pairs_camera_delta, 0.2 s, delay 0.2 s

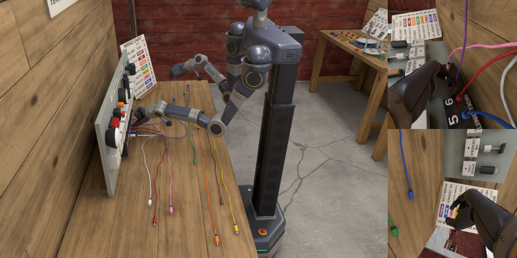R -129 -335 2012, -37 20 91, -87 25 -42, 12, tips 15 28 125, 16 66 126, 6 44 74, -10 40 66, -21 39 59. L -318 -28 1694, -75 59 30, 7 52 -85, 1, tips 16 -36 124, 17 -58 126, 7 -45 63, -10 -42 56, -22 -42 51. Base. Camera 1733, 0 -85 -52

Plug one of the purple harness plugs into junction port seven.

R: position x=-2 y=+1 z=+0 rotation rx=+0.0 ry=+0.1 rz=-0.1 thumb thumb_x=+0 thumb_y=+0 thumb_z=+0 index index_x=+0 index_y=+0 index_z=+0 middle middle_x=+0 middle_y=+0 middle_z=+0 ring ring_x=+0 ring_y=+0 ring_z=+0 little little_x=+0 little_y=+0 little_z=-1 | L: position x=+0 y=+0 z=+0 rotation rx=+0.0 ry=-0.9 rz=+0.2 grip=-1 thumb thumb_x=+0 thumb_y=+2 thumb_z=+0 index index_x=+0 index_y=-1 index_z=+0 middle middle_x=+0 middle_y=+1 middle_z=+0 ring ring_x=+0 ring_y=+0 ring_z=+0 little little_x=+0 little_y=+0 little_z=+0 | base forward=+0 left=+0 turn_left=+0.0
